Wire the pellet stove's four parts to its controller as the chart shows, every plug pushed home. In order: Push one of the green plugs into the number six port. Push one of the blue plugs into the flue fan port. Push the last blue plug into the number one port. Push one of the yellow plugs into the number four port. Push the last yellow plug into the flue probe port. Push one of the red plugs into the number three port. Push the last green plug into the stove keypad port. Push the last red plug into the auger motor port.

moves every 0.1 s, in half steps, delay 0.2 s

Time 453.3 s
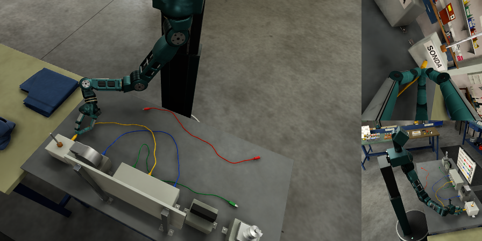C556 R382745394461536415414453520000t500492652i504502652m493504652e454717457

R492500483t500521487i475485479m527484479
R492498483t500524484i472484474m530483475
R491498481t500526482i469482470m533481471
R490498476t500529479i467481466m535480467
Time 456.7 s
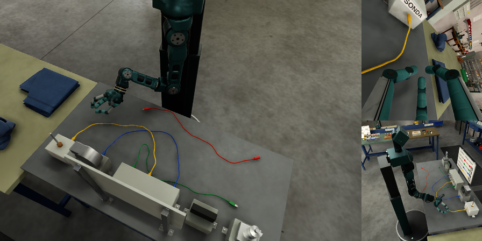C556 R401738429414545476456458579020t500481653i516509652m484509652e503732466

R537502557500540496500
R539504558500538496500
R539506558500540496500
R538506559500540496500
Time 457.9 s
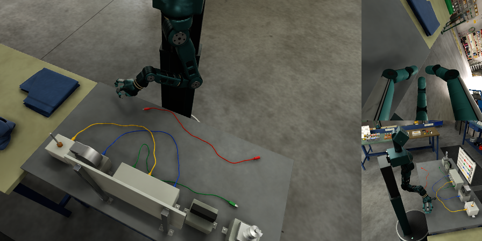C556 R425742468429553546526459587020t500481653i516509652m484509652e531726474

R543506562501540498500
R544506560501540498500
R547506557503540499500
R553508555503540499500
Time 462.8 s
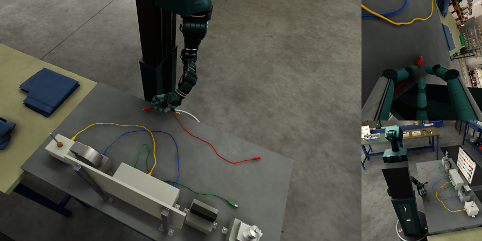C556 R476745440415553505479457588020t500481653i516509652m484509652e525721517

R485522505500502500500
R490520502
R493518501t500503500i498499500m502499500
R496514500t500505500i496498500m504498500
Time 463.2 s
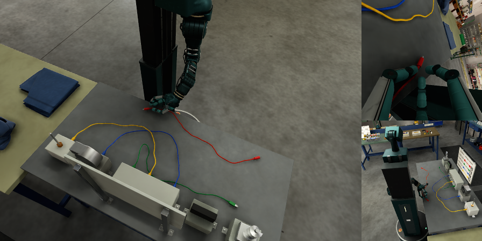C556 R473749441415553507480457588020t500481653i516509652m484509652e530721517

R498512499t500505500
R500510500t500505500i496498500m504498500
R502510501t500505500i496498500m503498500
R502510501t500504500i496498500m503498501
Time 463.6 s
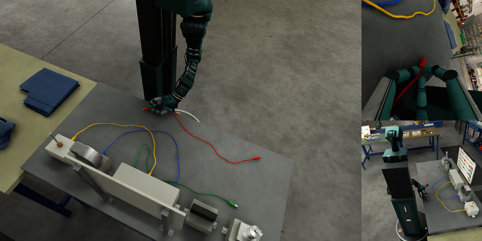C556 R472752440415553506480457588011t500487652i513507652m488507652e531721517

R500510500t500504500i496498500
R500510500t500505500i496498500m503498501
R500512500t500501500i496498500m499500500
Ri495497500
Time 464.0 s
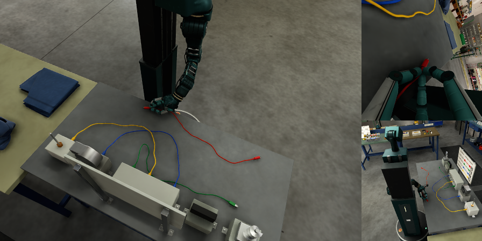C556 R472752441415552506480457588002t500491653i508505652m491505652e531721517

Rt500499499
Ri494497499
R500510500t500505498i492495495m505497498
R500504500t500516491i478488484m518489488
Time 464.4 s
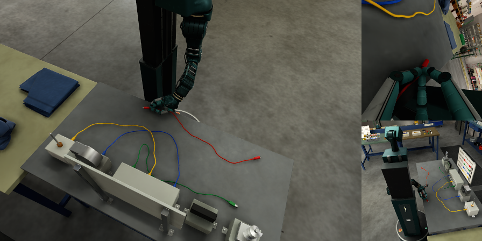C556 R472752441415552506480457588001t500491652i506504654m492505652e531721517

R500494500t500526483i468482470m530483475
R500480500t500529479i466480465m533481469
R500468500t500527481i468482469m531482473
R500476500t500522487i475485478m524486481
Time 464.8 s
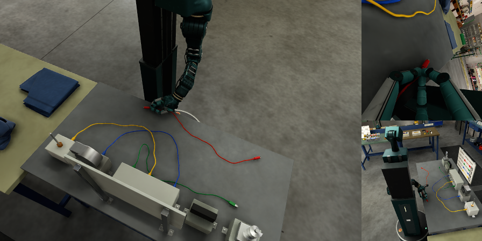C556 R472752441415553507480457588000t500492652i503502652m492504651e531721516

Rt500516491i481489486m517490488
R500498500t500514492i483490487m516491489
hold
hold
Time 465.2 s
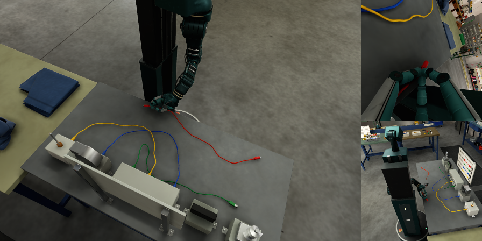C556 R472748441415553506480457588000t500492652i503502652m492504651e531721516

hold
R503492488500494500500
R506486476498488499500
R510488465497482501500
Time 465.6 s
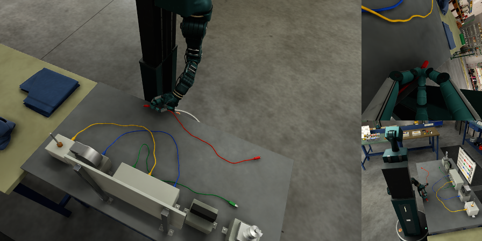C556 R472748441415553506480457588000t500492652i503502652m492504651e531721516

R513494458499478502500
R519500450499470502500
R521500440497466501500
R527500431496462500500
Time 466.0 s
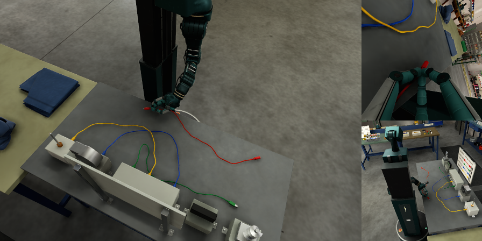C556 R475746433415552494468458585000t500492652i503502652m492504651e529722514

R530498419496460500500t500516491i481489486m518490488
R535498413497458501500
R538496410497458501500t500519489i478487482m521488485
R540498415497458501500t500522487i475485478m524486481
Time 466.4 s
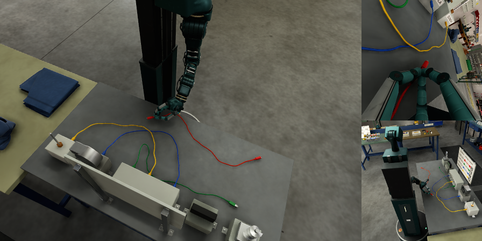C556 R480746417419551471447460575000t500492652i503502652m492504651e528725509

R541498424497458501500t500524484i472484474m527484477
R539500434497458501500t500527482i469482470m530483474
R539500438497458501500t500524484i472484474m527484477
R537500433495460502500t500519489i478487482m521488484
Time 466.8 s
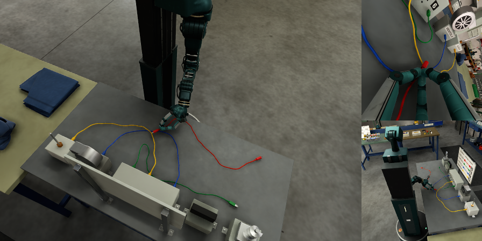C556 R489745400431550448428460557000t500492652i503502652m492504651e527728502

R536500420495460502500t500514492i483490487m516491489
R529500401497464503500
R523500390498470504500t500516491i481489486m518490488
R512500385500476504500t500519489i478487482m521488484
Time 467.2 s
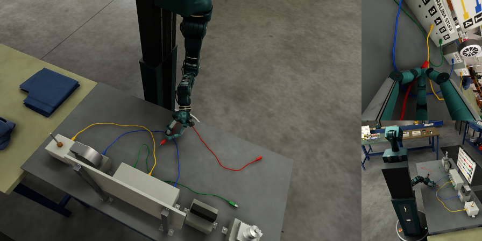C556 R497745384447547429416460536000t500492652i503502652m492504651e526731491

R499500389500482504500t500522487i475485479m524486481
R485498402500486504500t500524484i472484474m527484477
R475498420501488503500t500527481i469482470m530483473
R469496439501490503500t500529479i467481466m533481469
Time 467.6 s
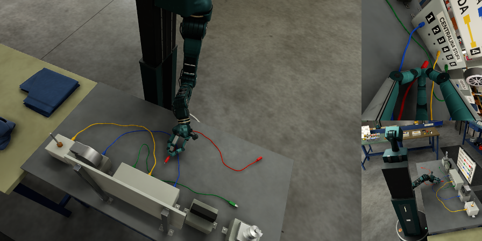C556 R499745361457545422413457523000t500492652i503502652m492504651e521732469

R467496455499494502500t500527481i469482470m530482473
R470496468499496502500t500522487i475485479m524486481
R473496476t500516491i482489486m517490488
R484498487500498500500t500514493i483490488m516491490
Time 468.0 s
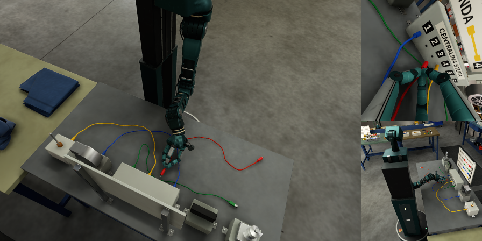C556 R493745349461544419412455518000t500492652i503502652m492504651e517730458

Rt500514492
Rm516491489
Rt500515492
hold
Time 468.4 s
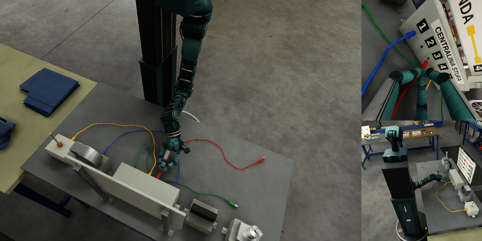C556 R490744346462544419412455517000t500492652i503502652m492504652e516730456

hold
hold
hold
R499500497
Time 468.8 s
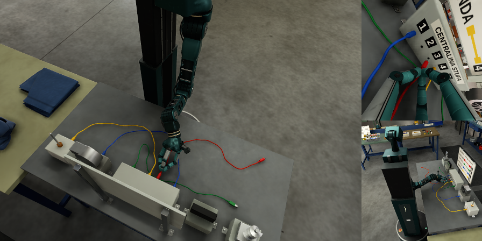C556 R490744347462544419412455517000t500492652i503502652m492505652e516730456

R499500493
R498498490
R497498492
R497498492
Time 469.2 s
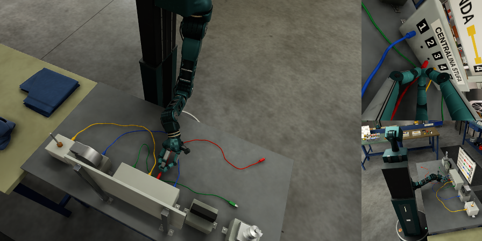C556 R490744345462544419412455517000t500492652i503502652m492505652e516730455

R496500494
R496500494
R496500494
R495500491
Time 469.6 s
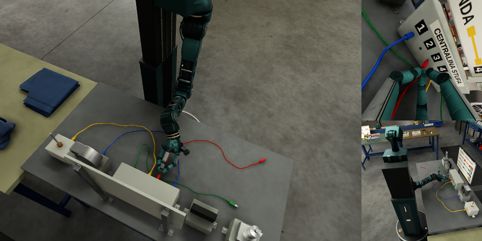C556 R489744344462544419412455517000t500492652i503502652m492505652e515729454

R494500489
R492500488
R491500485t500518490i479488484m520489486
R490500483t500520487i476486480m523487482
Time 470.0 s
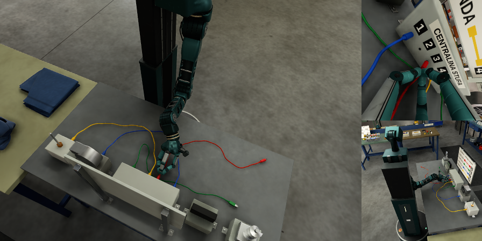C556 R488744343462544419412455516000t500492652i503502652m492505652e515729452

R490498478t500523485i473484476m526485479
R486498477t500526483i470483472m529483475
R486498477t500528480i468481468m531482471
Rt500529480i467481467m532481470
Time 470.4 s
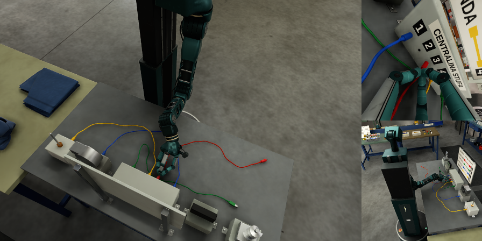C556 R488744341462545419412455516000t500492652i503502652m492504651e514728450

Rt500525483i471483473m528484476
Rt500521487i475485479m524486482
Rt500518490i479488484m520489486
Rt500515491i482490486m517490488
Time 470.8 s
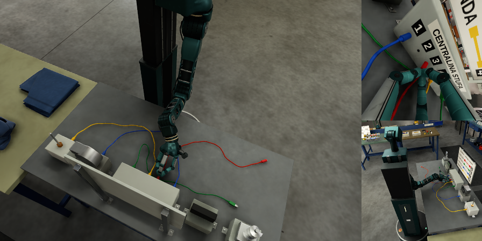C556 R487744341463545419412455516000t500492652i503502652m492504651e514728450

R495500491t500510494i489493491m512493492
R498500499t500498498i502501497m501500498
R500500500t500491500i511506500m493504501
R502496501t500489501i513507501m491505502
R506490507t500490501m491505502
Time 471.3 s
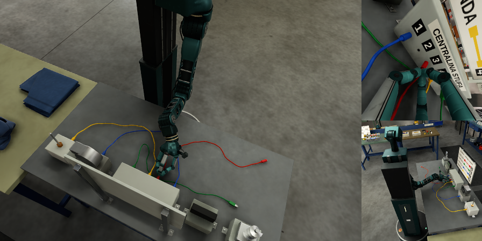C556 R487744341462545419412455516000t500490651i505503650m492505650e514728451

R507482514t500496501i505503502m495503502
R511470515t500500501m499501501
R519462512500498500500t500502500
R536458507500496496500
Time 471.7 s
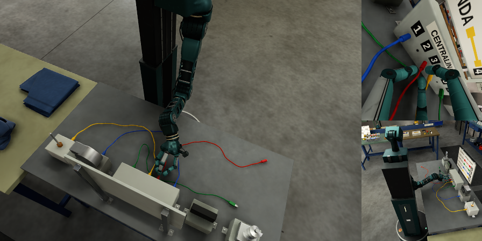C556 R488742343462544419412455517022t500480652i516509652m483510653e515729452

R556458502499492493500
R580460497500488489500m501500499
R597466496499486487500
R606470495500486485500
